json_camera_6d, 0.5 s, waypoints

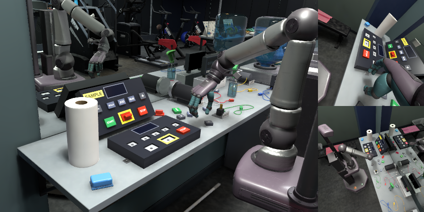R 173 27 1149, -3 93 38, -89 15 -44, 41, tips 15 19 124, 23 75 125, 6 75 125, -10 40 66, -21 39 60. Base. Camera 514, 5 -93 -36
{"arm": {"position": [0.173, 0.027, 1.149], "rotation": [0.462, 0.348, -0.815, -0.886, 0.150, -0.438], "gripper": 0.041, "thumb": [0.015, 0.019, 0.124], "index": [0.023, 0.075, 0.125], "middle": [0.006, 0.075, 0.125], "ring": [-0.010, 0.040, 0.066], "little": [-0.021, 0.039, 0.060]}, "base": [0.000, 0.000, 0.000]}

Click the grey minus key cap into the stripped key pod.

{"arm": {"position": [0.222, 0.015, 1.208], "rotation": [0.177, 0.366, -0.913, -0.983, 0.019, -0.183], "gripper": 0.043, "thumb": [0.015, 0.018, 0.124], "index": [0.023, 0.075, 0.125], "middle": [0.006, 0.075, 0.125], "ring": [-0.010, 0.040, 0.066], "little": [-0.021, 0.039, 0.059]}, "base": [0.000, 0.000, 0.000]}
